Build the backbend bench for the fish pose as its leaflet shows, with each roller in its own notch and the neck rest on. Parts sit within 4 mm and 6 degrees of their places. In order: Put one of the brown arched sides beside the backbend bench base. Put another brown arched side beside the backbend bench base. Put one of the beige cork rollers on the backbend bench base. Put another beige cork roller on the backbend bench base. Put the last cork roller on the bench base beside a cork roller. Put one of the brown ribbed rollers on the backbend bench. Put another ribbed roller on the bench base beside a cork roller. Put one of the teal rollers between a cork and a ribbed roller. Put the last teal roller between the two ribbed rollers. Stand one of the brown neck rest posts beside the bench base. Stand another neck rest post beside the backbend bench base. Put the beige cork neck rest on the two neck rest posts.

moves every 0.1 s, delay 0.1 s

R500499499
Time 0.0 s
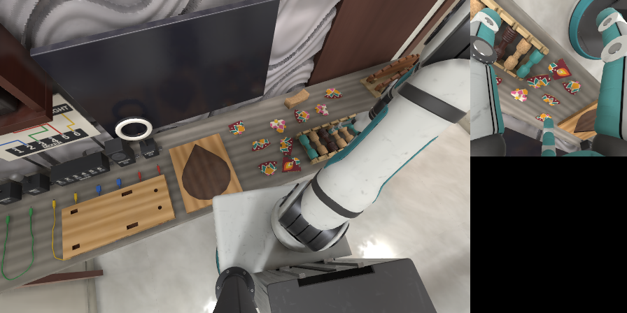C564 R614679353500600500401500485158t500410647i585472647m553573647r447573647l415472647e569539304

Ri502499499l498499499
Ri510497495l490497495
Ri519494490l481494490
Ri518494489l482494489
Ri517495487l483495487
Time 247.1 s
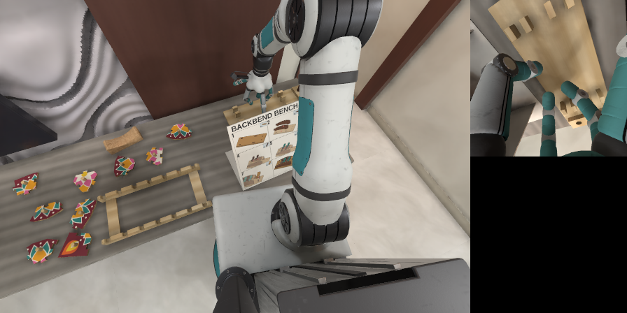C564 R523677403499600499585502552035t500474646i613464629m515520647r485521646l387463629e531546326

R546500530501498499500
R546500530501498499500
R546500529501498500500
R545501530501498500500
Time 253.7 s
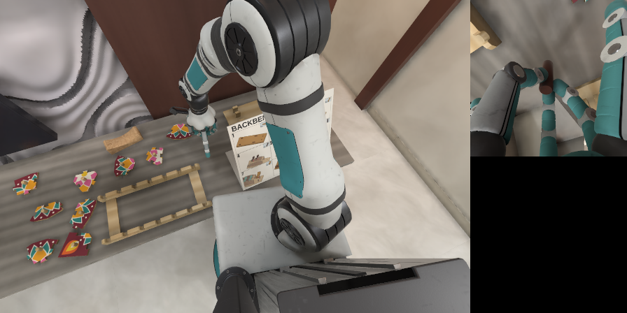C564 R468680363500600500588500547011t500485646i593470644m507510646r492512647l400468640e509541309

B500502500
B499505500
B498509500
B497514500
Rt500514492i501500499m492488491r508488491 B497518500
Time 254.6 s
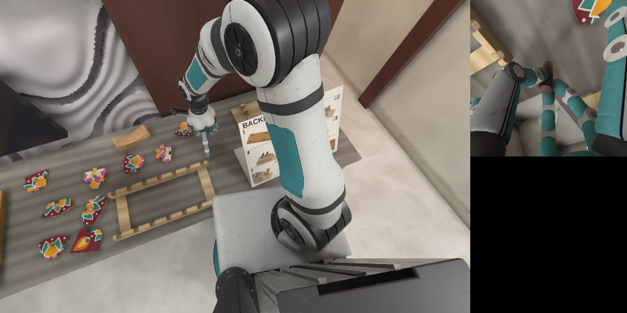C564 R467680363500600500588500547011t500485646i594470643m507509646r492511646l400468640e509541309

B493535500
B492539500
B492542500
B491544500
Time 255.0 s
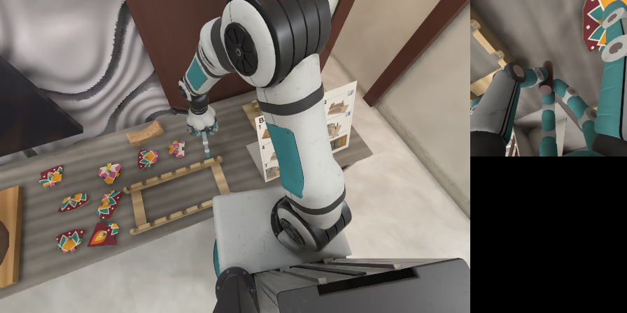C564 R467680363500600500588500547011t500485646i592470644m507509646r492511646l400468640e509541309

B490547500
B490549500
B490551500
B489554500
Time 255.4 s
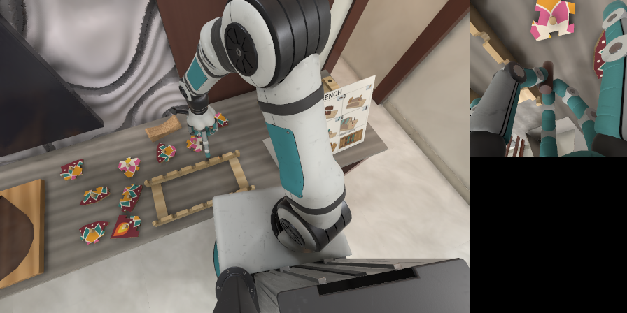C564 R468680363500600500588500547011t500485646i592470644m507509646r492511646l400468640e509541309

B489556500
B488557500
B488557500
B488558500
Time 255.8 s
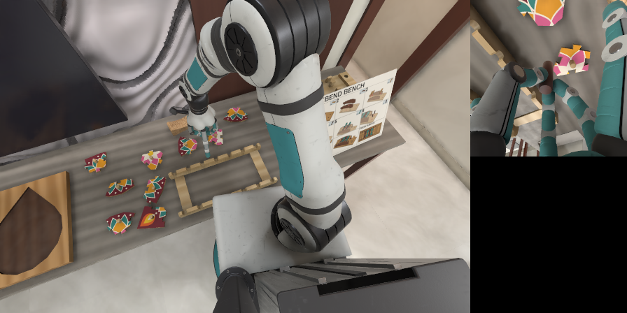C564 R468680363500600500588500547011t500485646i592470644m507509646r492511646l400468640e509541309

B488560500
B488560500
B488560500
B488560500
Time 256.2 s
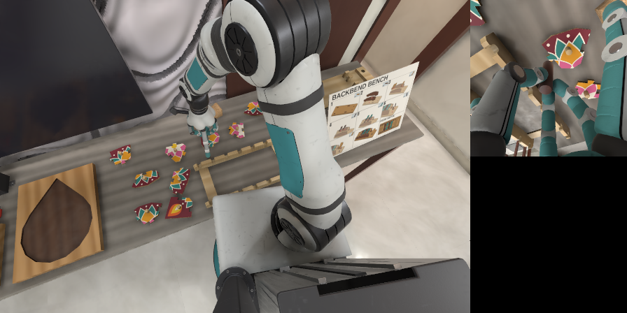C564 R468680363500600500588500547011t500485646i592470644m507509646r492511646l400468640e509541309

B488560500
B488559500
B488558500
B489557500
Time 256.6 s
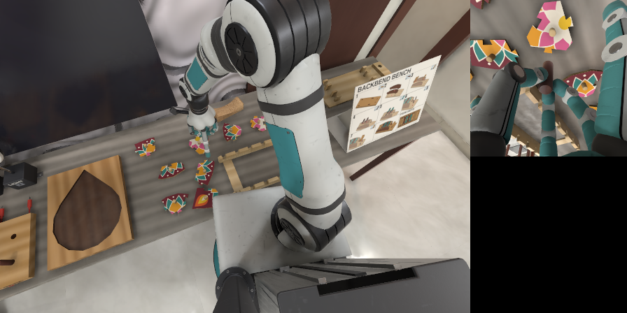C564 R468680363500600500588500547011t500485646i592470644m507509646r492511646l400468640e510541309

B489555500
B489553501
B489551501
B490550500
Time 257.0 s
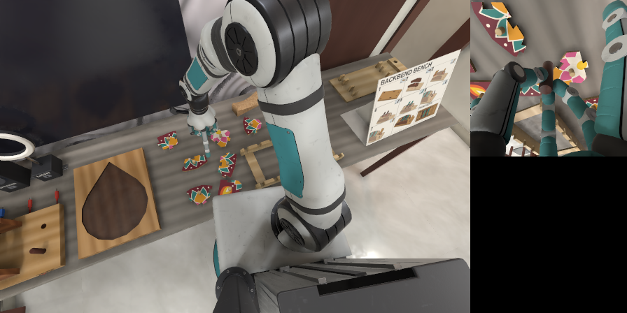C564 R468680363500600500588500547011t500485646i592470644m507509646r492511646l400468640e507541308

B491548500
B491545500
B491541500
B492538500
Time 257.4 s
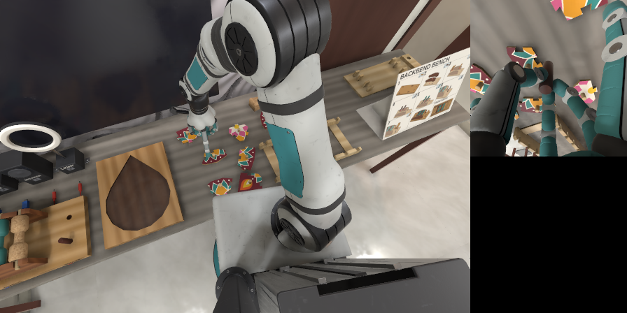C564 R468680363500600500588500547011t500485646i592470644m507509646r492511646l400468640e510541309

B493536500
Rm492489492r508489493 B494533500
B494529500
B495525500
